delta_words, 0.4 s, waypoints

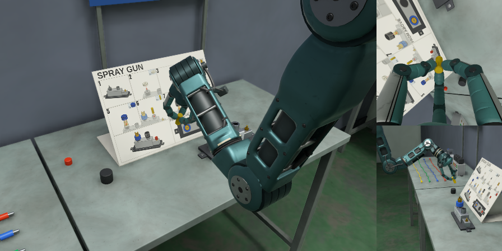R -5 457 772, -19 90 38, -40 28 -87, 11, tips 0 -15 152, 12 7 152, -11 6 152. Base. Camera 1498, 2 54 84, 100 -4 0

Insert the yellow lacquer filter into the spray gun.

R right 83 up 7 away 59 cw 8 tipright 2 close 11t500507497i490494494m510494494 B500500500
